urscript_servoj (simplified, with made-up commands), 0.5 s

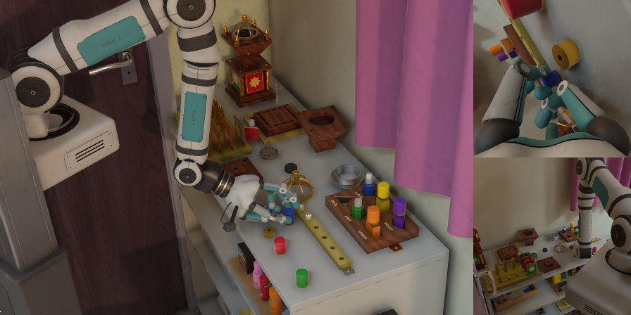R joints 36 63 128 17 -69 -104, 423 -342 21, 50 -69 -53, 67 69 -26, 24, tips 0 -21 147, -22 7 87, -9 -14 111, -12 18 147, -39 -13 146. Torso joints 766. Base. Camera -594 -1286 1115, 57 61 -55, 69 -72 -8
servoj([0.6229, 1.0997, 2.2391, 0.2901, -1.2023, -1.8178])
rq_move(217)
set_thumb([0.000, -0.021, 0.147])
set_index([-0.022, 0.007, 0.087])
set_middle([-0.009, -0.014, 0.111])
set_ring([-0.012, 0.018, 0.147])
set_little([-0.039, -0.013, 0.146])
set_torso([0.766])
set_base([0.000, 0.000, 0.0000])

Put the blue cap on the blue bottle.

rq_move(223)
set_thumb([0.000, -0.016, 0.145])
set_index([-0.020, 0.007, 0.093])
set_middle([-0.012, -0.016, 0.105])
set_ring([-0.011, 0.013, 0.146])
